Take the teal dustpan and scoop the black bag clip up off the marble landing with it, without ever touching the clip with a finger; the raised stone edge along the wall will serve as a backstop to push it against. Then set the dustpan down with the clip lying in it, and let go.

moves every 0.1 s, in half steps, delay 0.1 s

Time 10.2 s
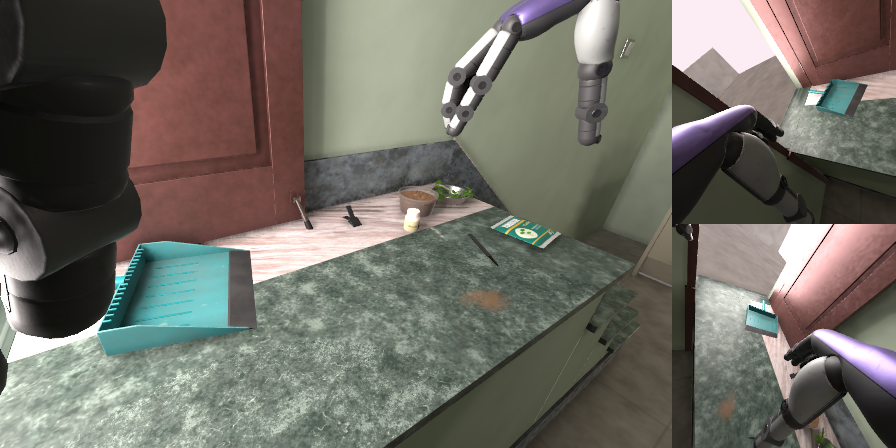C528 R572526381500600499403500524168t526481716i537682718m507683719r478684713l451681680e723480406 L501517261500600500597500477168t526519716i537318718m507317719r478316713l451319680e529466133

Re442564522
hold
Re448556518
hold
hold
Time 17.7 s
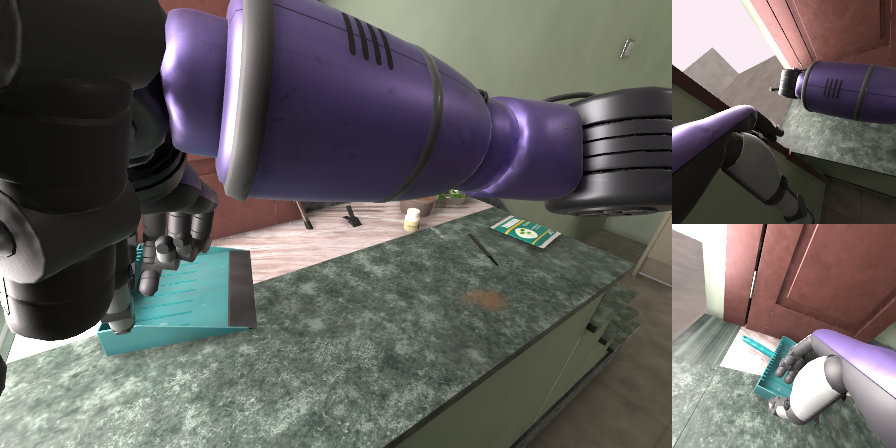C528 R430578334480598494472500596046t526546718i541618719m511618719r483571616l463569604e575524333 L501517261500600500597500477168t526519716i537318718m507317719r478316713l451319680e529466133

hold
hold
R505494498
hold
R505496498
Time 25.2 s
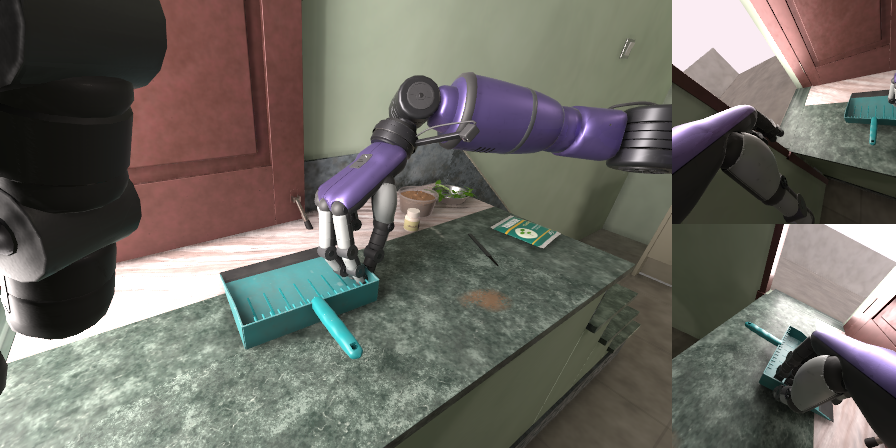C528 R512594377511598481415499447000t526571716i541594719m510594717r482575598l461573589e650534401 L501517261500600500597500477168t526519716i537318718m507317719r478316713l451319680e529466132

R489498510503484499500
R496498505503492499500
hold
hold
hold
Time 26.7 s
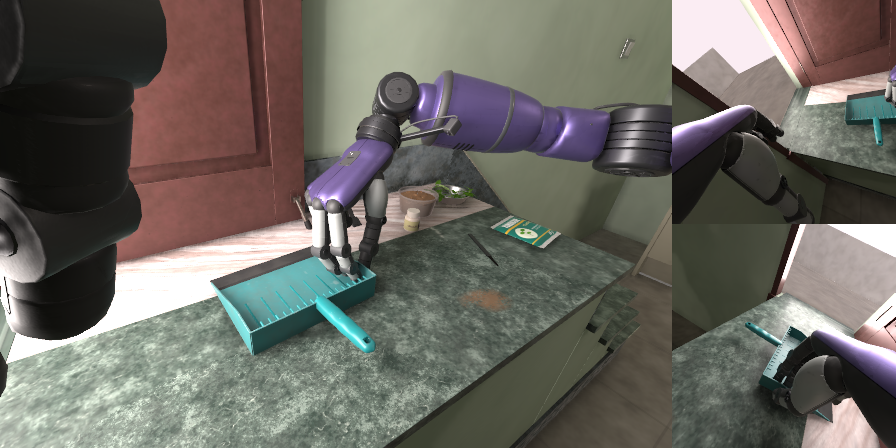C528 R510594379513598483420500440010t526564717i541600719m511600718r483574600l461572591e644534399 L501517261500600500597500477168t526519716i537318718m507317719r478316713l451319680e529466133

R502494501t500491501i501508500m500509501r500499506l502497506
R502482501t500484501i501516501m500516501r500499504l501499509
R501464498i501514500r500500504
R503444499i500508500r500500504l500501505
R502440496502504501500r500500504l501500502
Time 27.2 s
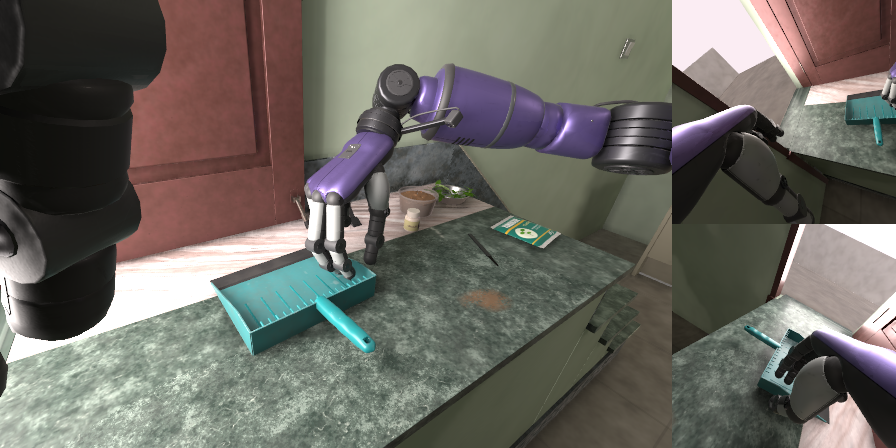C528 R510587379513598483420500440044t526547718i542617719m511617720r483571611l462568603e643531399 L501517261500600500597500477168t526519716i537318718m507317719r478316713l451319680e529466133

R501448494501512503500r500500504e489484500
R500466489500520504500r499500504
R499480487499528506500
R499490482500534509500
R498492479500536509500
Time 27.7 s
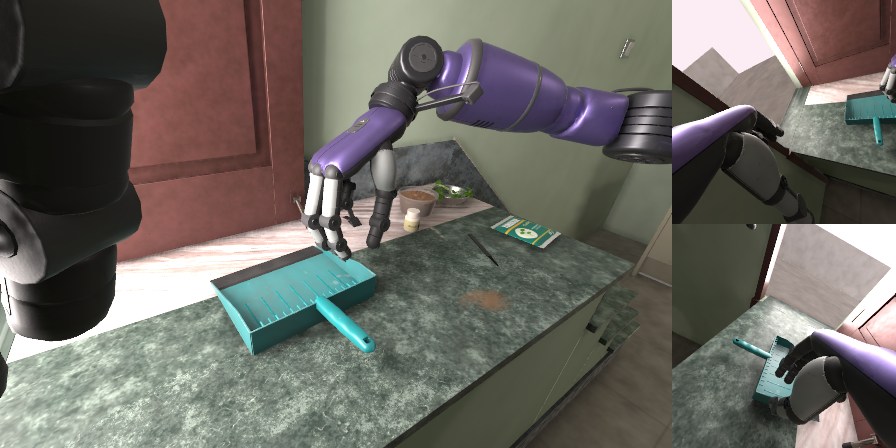C528 R509579376505598483409498459045t526546718i542618719m511618720r482570615l463568604e654528404 L501518261500600500597500477168t526519716i537318718m507317719r478316713l451319680e529466133

R498490479500534509500
R498492479500534509500
R499494478502534510500
R499494478503532508500
R497492477503532508500
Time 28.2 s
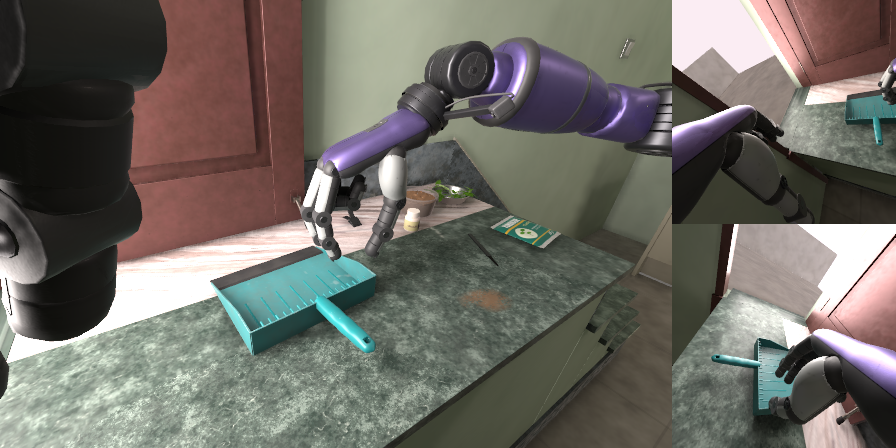C528 R507577371493599486401492489045t526546718i542618719m511618720r482570615l463568604e664526407 L501518261500600500597500477168t526519716i537318718m507317719r478316713l451319680e529466133

R497496477504532506500e486506496
R498500475505532504500
R497498477505532504500
R495498476506532505500
R495500476507532503500
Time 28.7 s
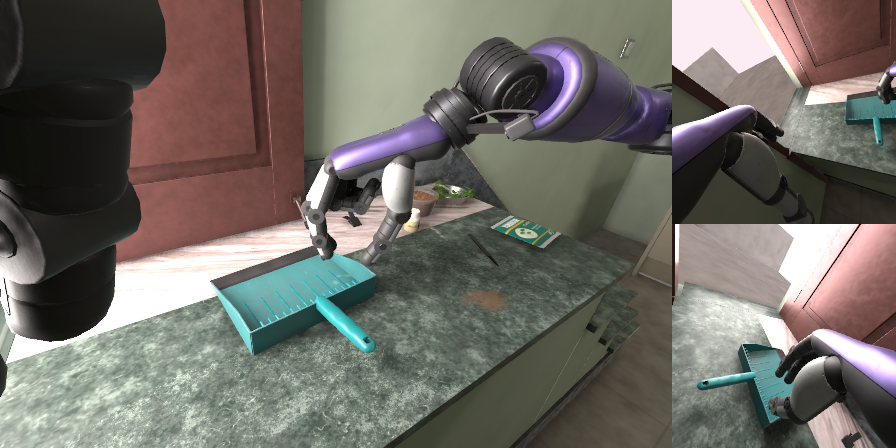C528 R505576366483598493404485523045t526546718i542618719m511618720r482570615l463568604e666526408 L501517261500600500597500477168t526519716i537318718m507317719r478316713l451319680e529466133

R496502474506532501500
R494502475506532501500
R494504475509532500500
R494504475510532498500
R492504474508532497500
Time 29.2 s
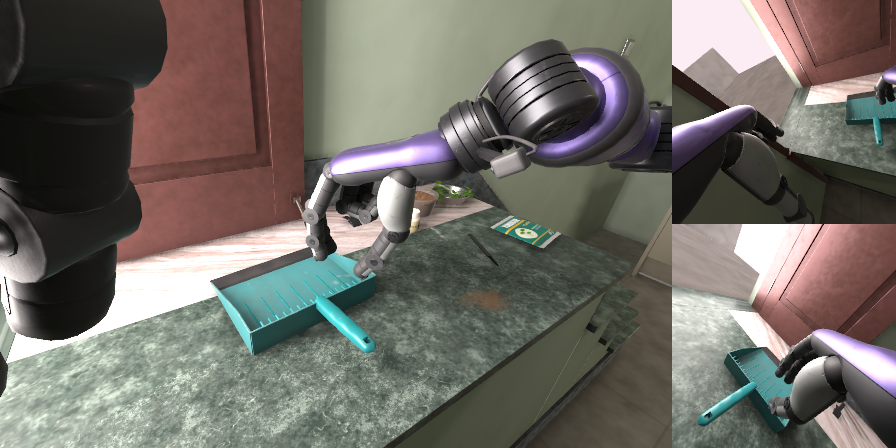C528 R503576360478597505417479552045t526546718i542618719m511618720r482570615l463568604e655533403 L501517261500600500597500477168t526519716i537318718m507317719r478316713l451319680e529466133

R492506474509534495500e397532447
R493508477511534496500e396526443
R492506474511534496500
R493506477509528495500
R496504485507518494500
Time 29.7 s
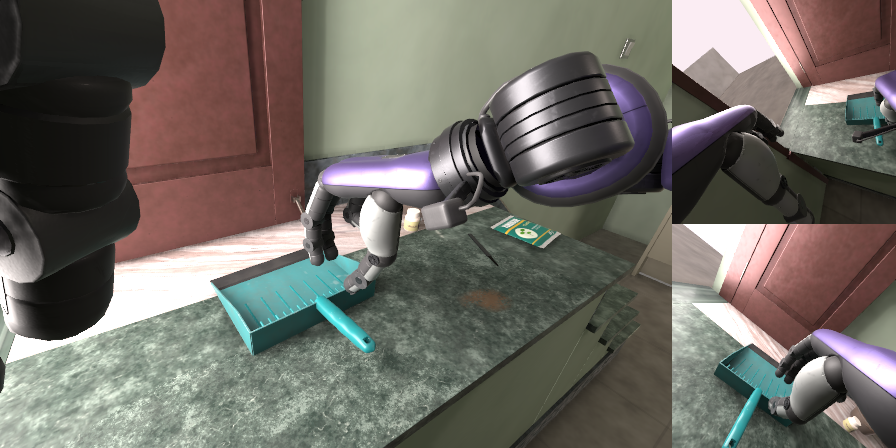C528 R500578355482596519441474576045t526546718i542618719m511618720r482570616l463568604e630542389 L501517261500600500597500477168t526519716i537318718m507317719r478316713l451319680e529466133

R500504491504510495500
R502502495
R502498496501500498500
hold
hold
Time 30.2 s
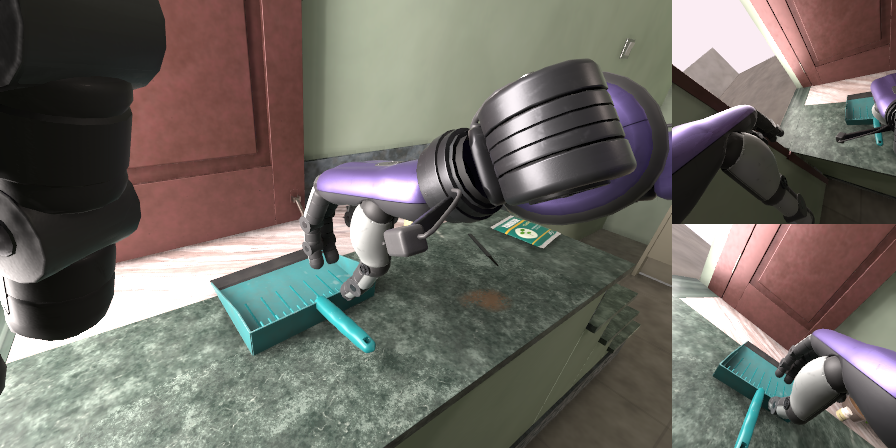C528 R500578354485596522444473578045t526546718i542618719m511618720r482570616l463568604e625543386 L501517261500600500597500477168t526519716i537318718m507317719r478316713l451319680e529466133

hold
R503508499t500510500i500492500m500491500
R503520499t500512500i500488500m500488500
R503536499498498499500t500504499i500498500m500498499
R501544498t501514496i499494498m500494497r500500497l500501497e500518491
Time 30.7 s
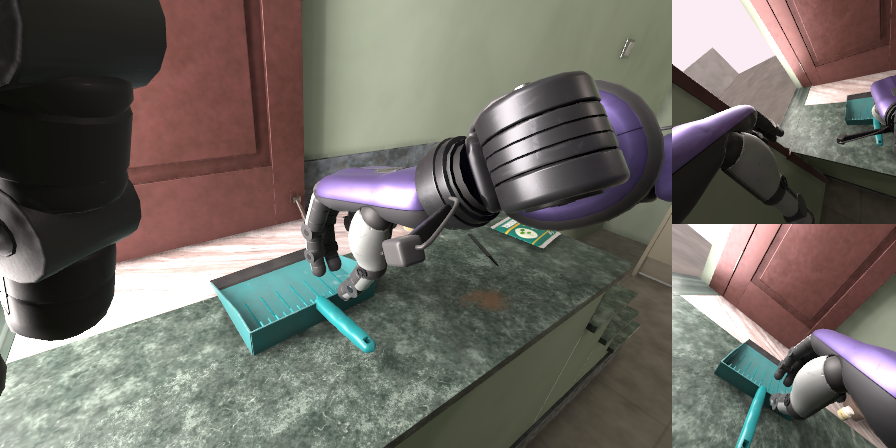C528 R500583354485597521443474578027t526556718i542609719m511608719r482570616l463568604e626545385 L501517261500600500597500477168t526519716i537318718m507317719r478316713l451319680e529466132

R503544499t500503499i500498499m500498499r501500500l500501500e498518490
R503538499t501513497i499491498m500491498r500500497l500500498e498520490
R503532499t502520493i498488497m500489496r500500495l501501496
R503524499t503526491i498487496m499487495
R503514499t499489503i501506502m500505502r500500504l501499503
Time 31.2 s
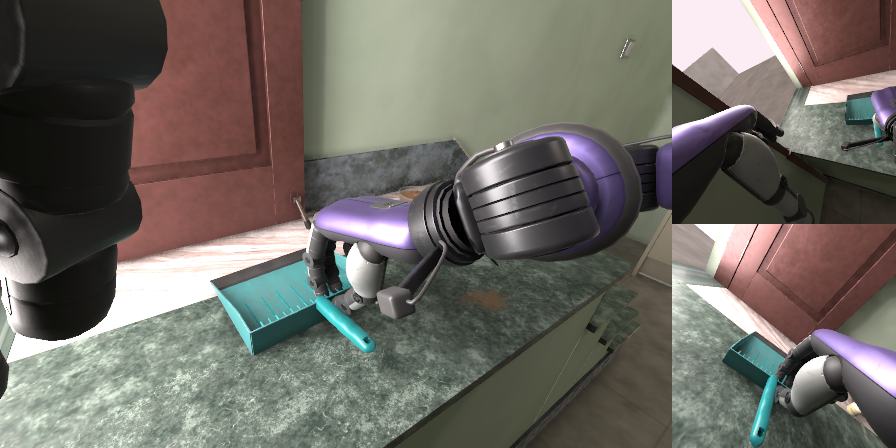C528 R500593353485597521443475578000t528574712i540599716m511599715r483570611l463569600e628548385 L501517261500600500597500477168t526519716i537318718m507317719r478316713l451319680e529466133

R503508499t499489504i501505502m500503502r500501501l500499501
Rt499494503i500502501m500500501r500501496l500501496
Rt500503500r500500495l501501496
R503496499t499493502i501502501m501504502r500500504l500500503
Rt499498502i501499501m501499502r500500508l501499507
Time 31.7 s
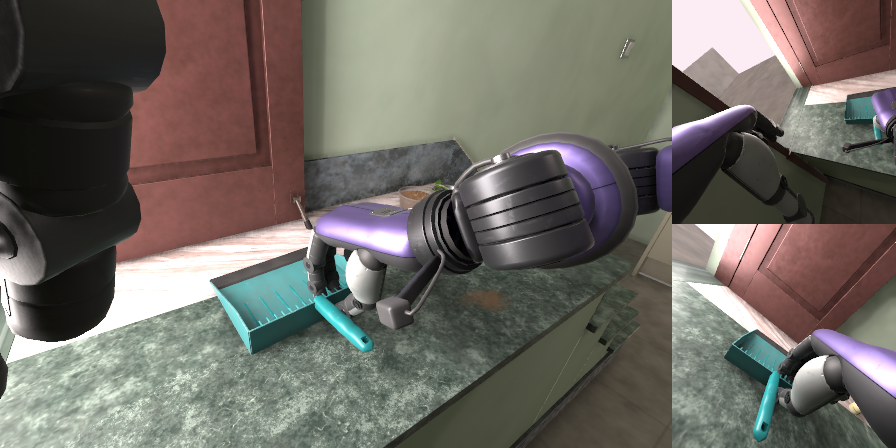C528 R500595353485597521443474578008t527567715i540603718m510601717r483571608l463570598e629549385 L501518261500600500597500477168t526519716i537318718m507317719r478316713l451319680e529466133

Rt499498502
Rt500503501i500496500m500495500
Rt500504500i500496500m500495500
Rt500505500i500496500m500495500
Ri500496500m499500500
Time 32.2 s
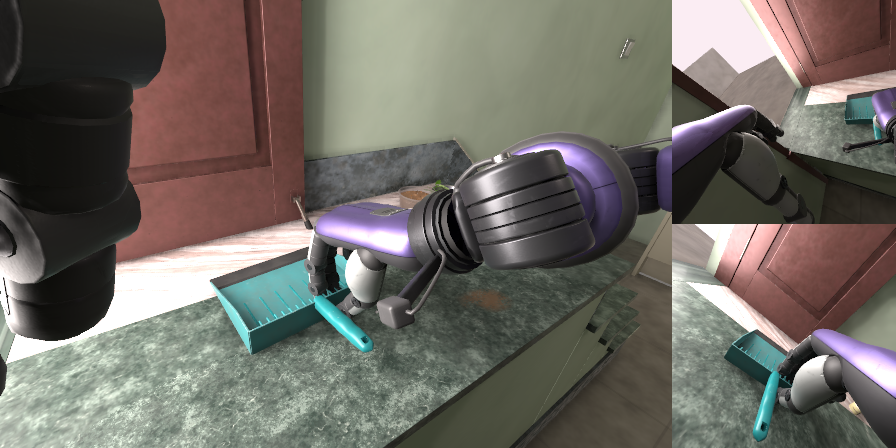C528 R500595353485597521443474578007t526566718i541600719m511598720r483571616l463569604e629549385 L501517261500600500597500477168t526519716i537318718m507317719r478316713l451319680e529466133

Rt500504500i500496500m500502499
Rt500504500i500496500
Rt500500499i499500500m500499500
Rt501512496i498494498m499493498r500500497l500500498
Rt503525491i497488495m499487495r500500495l500500495
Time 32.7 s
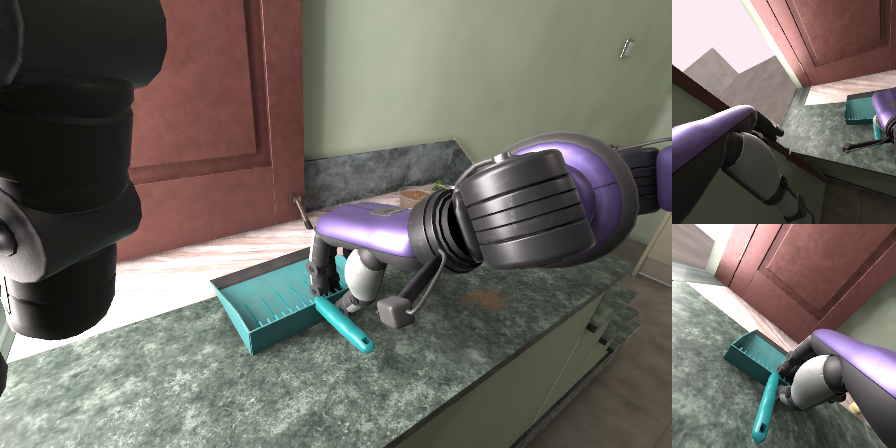C528 R500595353485597521443475578000t526570717i541596720m511597719r483571615l463569604e629549385 L501517261500600500597500477168t526519716i537318718m507317719r478316713l451319680e529466133

Rt504533486i497483493m499484492r500500495l501501495
Rt504531487r500500495l501501496
Rt504532487i497483493r500500495l501501496
Rt503531487r499501495l501501496
Rr499501495l501501496
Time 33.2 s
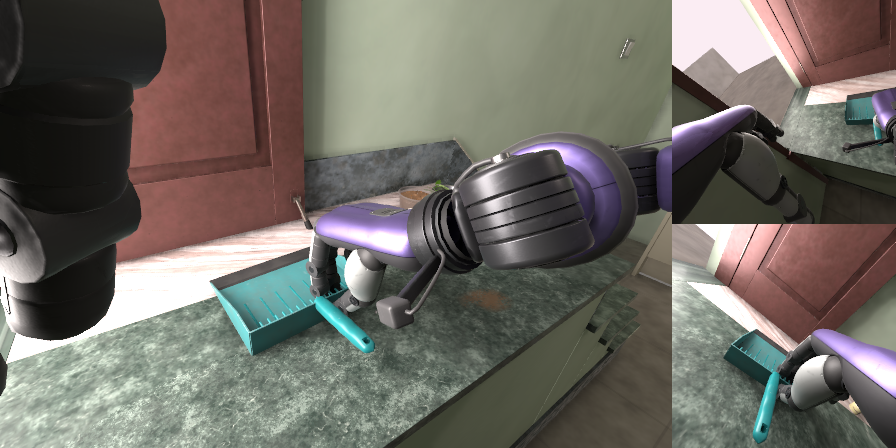C528 R500595353485597520443475578000t527572717i542595719m511596718r483571608l463570597e629549385 L501517261500600500597500477168t526519716i537318718m507317719r478316713l451319680e529466133

Rr499501495l500501496
hold
Rr500501495l500501496
R501496498
Rr500502497l500502497
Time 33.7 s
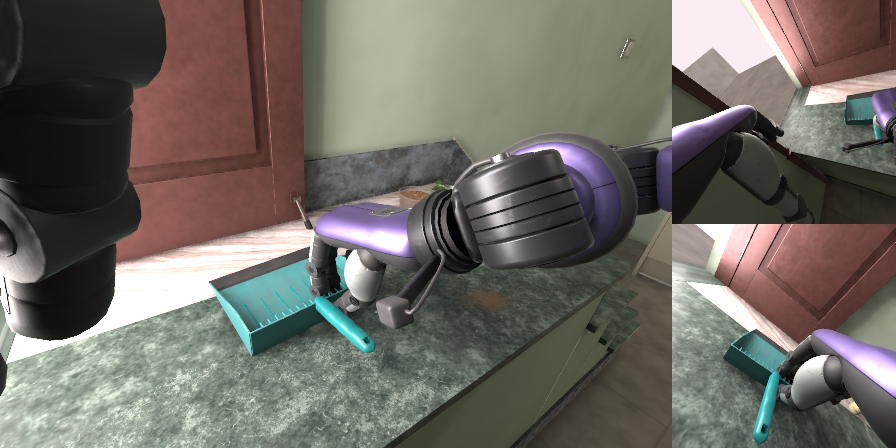C528 R500595353485597520443475578000t527572717i542595719m511596718r483572600l462572591e629549385 L501517261500600500597500477168t526519716i537318718m507317719r478316713l451319680e529466133

hold
Rr499503499
hold
R502494501
R502486501
R503476499
R504460500
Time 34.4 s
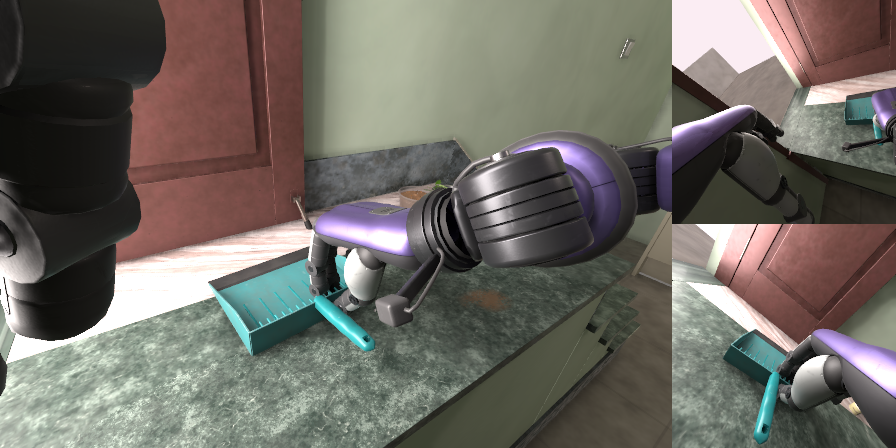C528 R500594354485597520443475578000t527572717i542595719m511596718r482575598l461574589e628549385 L501518261500600500597500477168t526519716i537318718m507317719r478316713l451319680e529466133

R507446503500500500500e482482496
R519434517497502497500e492472508
R534430531492502494500e505468518
R554428546486504492500e523468528
R566432558483504488500e537466534
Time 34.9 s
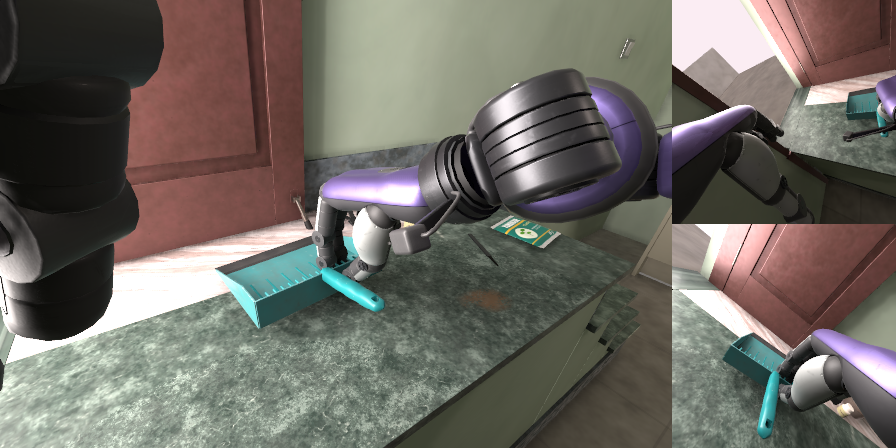C528 R505578358488598517443480580000t527572716i542595719m511596718r482575598l461574589e632540391 L501518261500600500597500477168t526519716i537318718m507317719r478316713l451319680e529466133

R573436568483504488500e545464536
R575442568482504487500e548464535
R577450572482504486500e549468533
R579458573482506486500e549470528
R576470571482506486500e548474524
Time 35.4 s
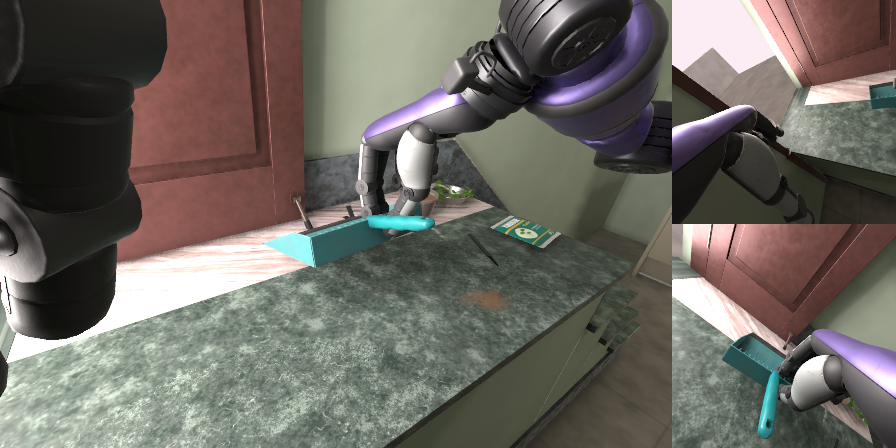C528 R524565373498600501444498583000t527573716i542595719m511596718r482575598l461574589e647531401 L501517261500600500597500477168t526519716i537318718m507317719r478316713l451319680e529466133

R570480564483504488500
R553502548489504491500
R533518530494504493500
R514520513
R505512502
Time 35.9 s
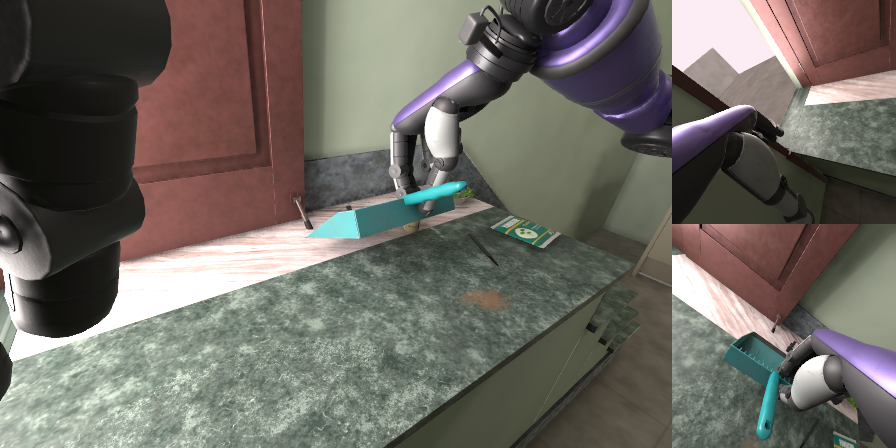C528 R540564387508599486448516584000t527573716i542595719m511596718r482575598l461574589e664525407 L501518261500600500597500477168t526519716i537318718m507317719r478316713l451319680e529466133

R503504497
hold
hold
R502498501
hold
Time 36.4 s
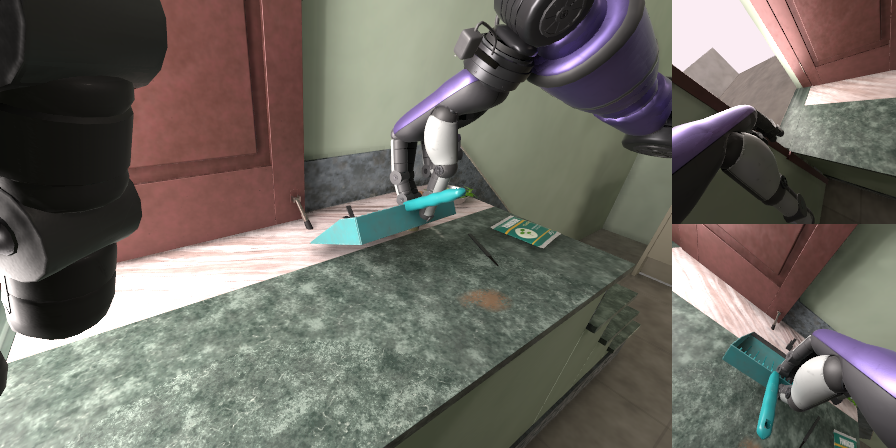C528 R540565387508599487448515584000t527573716i542595719m511596718r482575598l461574589e663526407 L501517261500600500597500477168t526519716i537318718m507317719r478316713l451319680e529466133

R503496499501500503500
hold
R502498501
R500506509495500498500
R499514517487500494500
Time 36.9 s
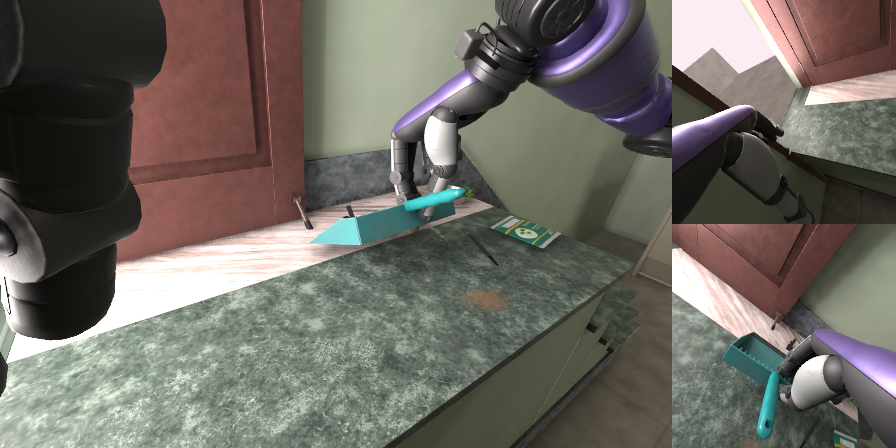C528 R540565387508599488448515584000t527573716i542595719m511596718r482575598l461574589e664526407 L501517261500600500597500477168t526519716i537318718m507317719r478316713l451319680e529466133

R497514521484500493500t503530488m498484492r500501499
R497510523487502494500
R494502524490502498500
R493498525492500499500
R486490536491500496500
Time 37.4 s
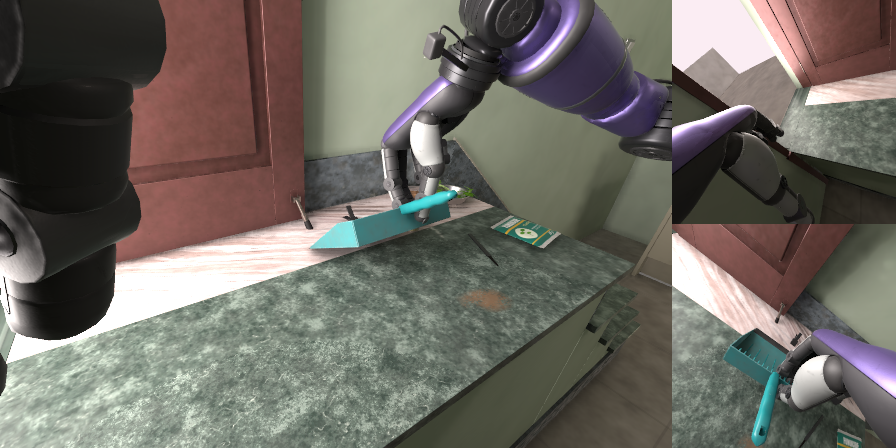C528 R539569392515595474450530581000t526572717i542595719m510596718r483575598l461574589e662527406 L501517261500600500597500477168t526519716i537318718m507317719r478316713l451319680e529466132

R479484543488502492500
R472478549484502491500
R468476552484502491500
R473478545487500494500e426474480
R482484536495500498500e448464488
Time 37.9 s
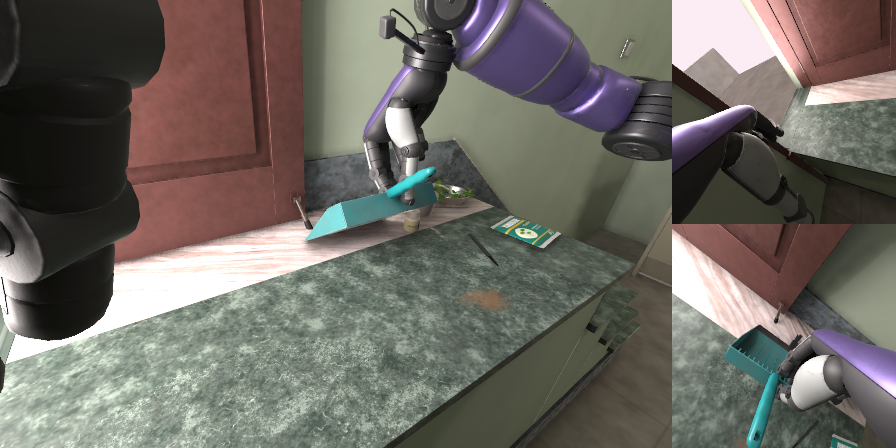C528 R533564403524588459454548575000t526572717i542595719m510595718r483575598l461574589e648525403 L501517261500600500597500477168t526519716i537318718m507317719r478316713l451319680e529466132

R499490528502502501500e474476495
R515494524505504504500
R532498525
R542496530503504503500
R543496530
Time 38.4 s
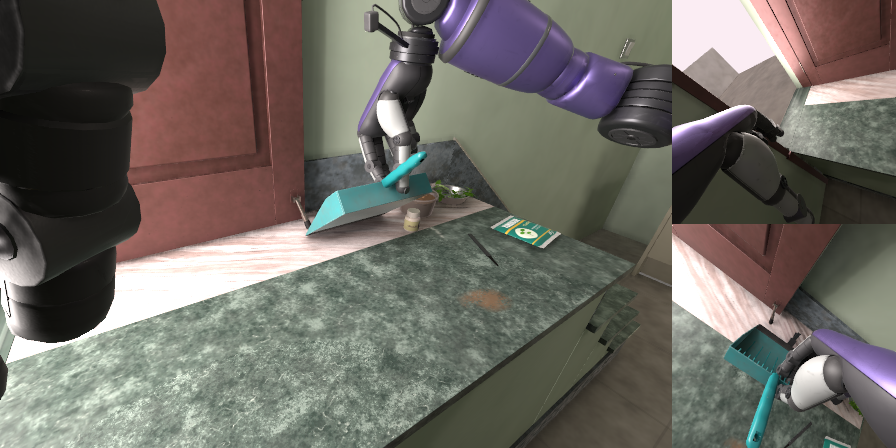C528 R533563411526585455455552573000t526572717i542595719m510595718r483575598l461574589e647519404 L501518261500600500597500477168t526519716i537318718m507317719r478316713l451319680e529466133

R542498530
R532498525498502499500
R522498519
R509502510502500501500
R503510503509500504500
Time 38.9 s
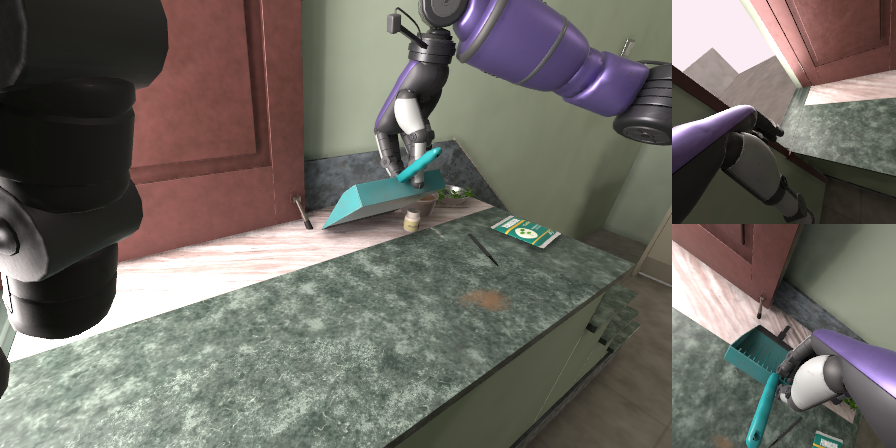C528 R542563418525585454456552573000t526572717i542595719m510595718r483575598l461574589e656518407 L501517261500600500597500477168t526519716i537318718m507317719r478316713l451319680e529466133

R502518501514500508500
R500524500517500512500
R498526504517502512500
R497526507516502509500t503530488i496483493m500485493
R494522513514500508500
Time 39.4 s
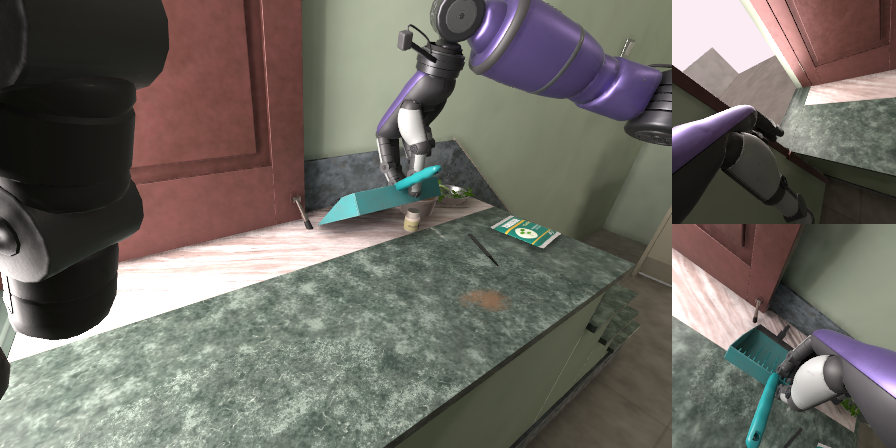C528 R541570421518593467453537580000t526572717i542595719m510595718r483575598l461574589e666520409 L501517261500600500597500477168t526519716i537318718m507317719r478316713l451319680e529466133

R490520517509500509500
R488514523508500508500
R489512526506500505500
R487510525505502504500
R488508523505502504500
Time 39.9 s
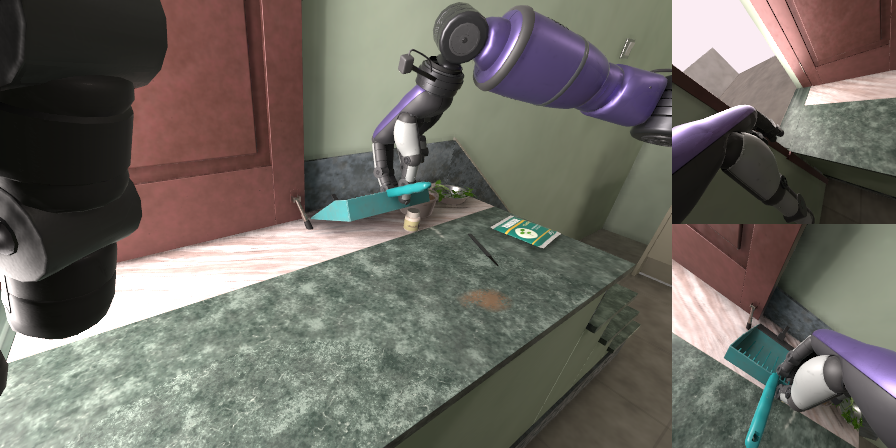C528 R537575427513596476451528583000t527572717i542595719m511595718r483575598l461574589e667521409 L501517261500600500597500477168t526519716i537318718m507317719r478316713l451319680e529466133

R488506523505500504500
R488506523505500504500
R491504516
R494502508505502504500
R499496502510502507500
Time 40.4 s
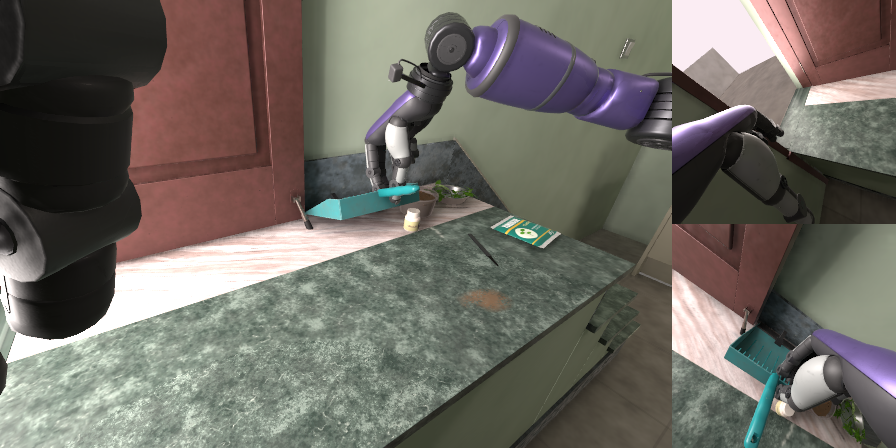C528 R534577433512597478451525583000t527572717i542595719m511595718r483575598l461574589e665522408 L501517261500600500597500477168t526519716i537318718m507317719r478316713l451319680e529466132

R504494495515500511500
R508494492520500513500
R510494491524502515500
R511492485526502516500
R513492480526500516500
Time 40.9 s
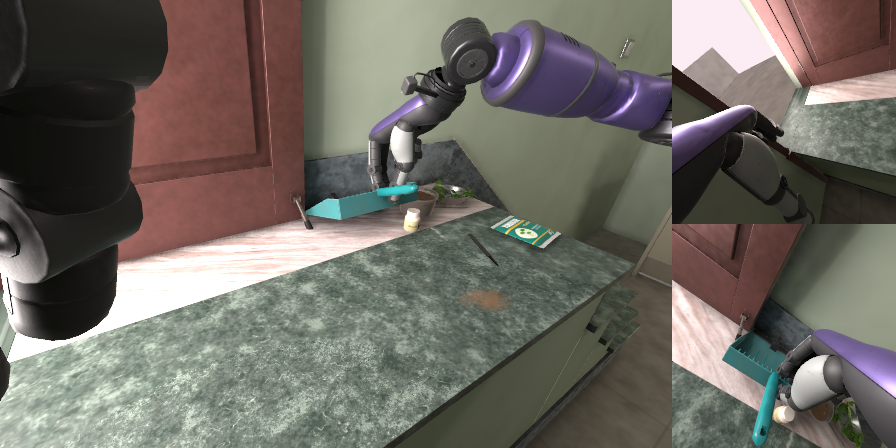C528 R534577433502600494450506586000t527572717i542595719m511596719r483575598l461574589e674521410 L501518261500600500597500477168t526519716i537318718m507317719r478316713l451319680e529466133

R517494477528500517500
R518494475528500517500
R515494476522498514500
R513490482517498510500
R511488485516500507500
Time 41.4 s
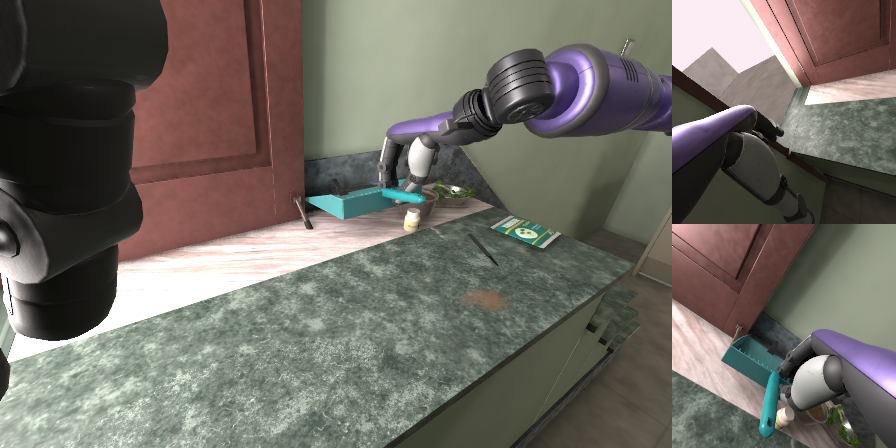C528 R536575428484596523451472583000t527572717i542595719m511596719r483575598l461574589e688519411 L501517261500600500597500477168t526519716i537318718m507317719r478316713l451319680e529466133

R510486487517500506500
R509486484517500506500
R512484483519502506500
R520484470520500505500
R529486456522498505500
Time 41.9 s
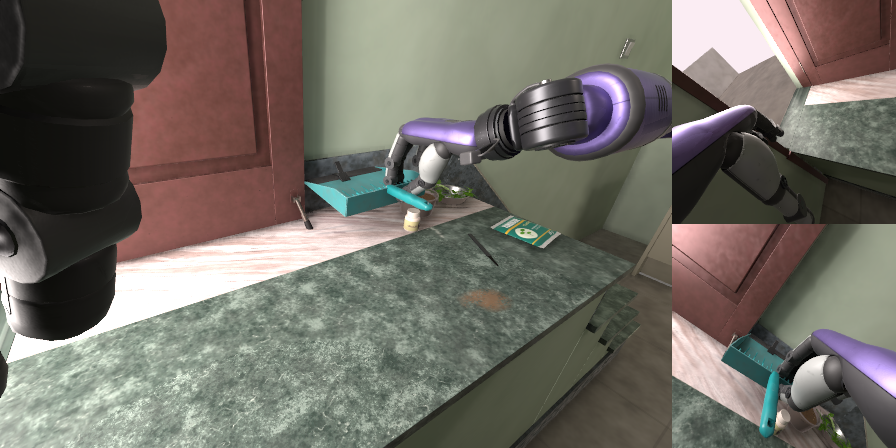C528 R538571424478589540454454576000t527572717i542595719m511596719r483575598l461574589e689520411 L501517261500600500597500477168t526519716i537318718m507317719r478316713l451319680e529466133

R535488446521496507500
R538496440521494507500
R530508443517494506500
R517516446515494507500
R501520444512494508500
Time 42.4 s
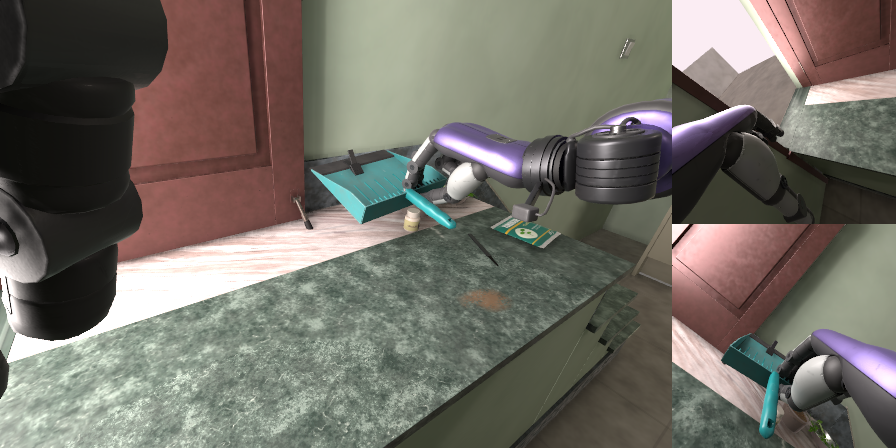C528 R545569411469578554455438564000t527572717i542595719m511596719r483575598l461574589e692522411 L502517261500600500597500477168t526519716i537318718m507317719r478316713l451319680e529466133

R488520438510492507500
R476520432510492507500
R464520429509490509500e436574476
R457520430506490507500e434568475
R455516438504490506500e443562475
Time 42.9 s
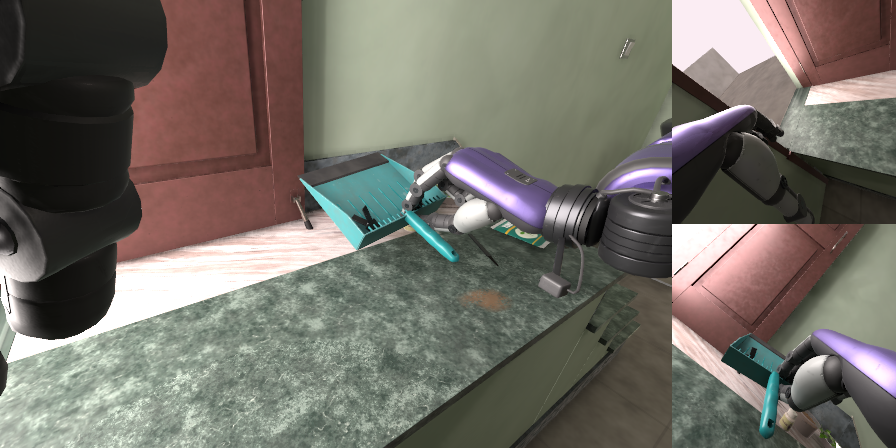C528 R539575392457568560456427552000t527572717i542595719m511596719r483575598l461574589e681539406 L501517261500600500597500477168t526519716i537318718m507317719r478316713l451319680e529466133

R469508456502492505500e460542482
R486502478500494504500
R496498494
hold
hold
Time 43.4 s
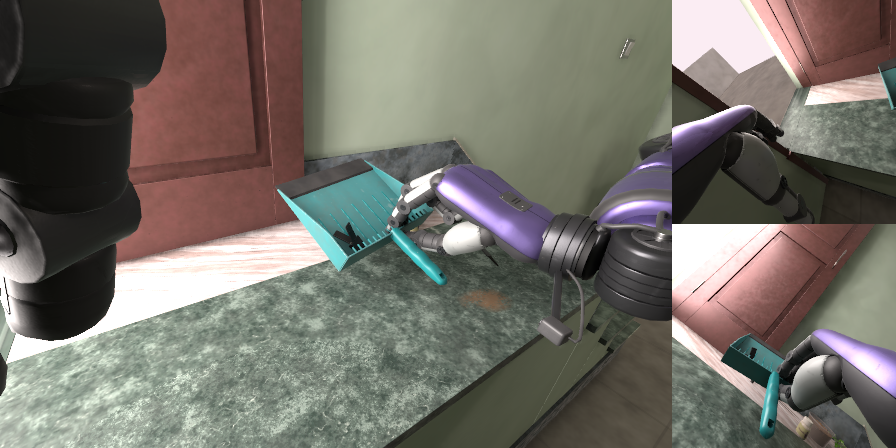C528 R532577384453566559455425548000t527572717i542595719m511596719r483575598l461574589e676544404 L501517261500600500597500477168t526519716i537318718m507317719r478316713l451319680e529466133

hold
hold
hold
R506502501487500494500
R508508501473502486500t502529488m498483491
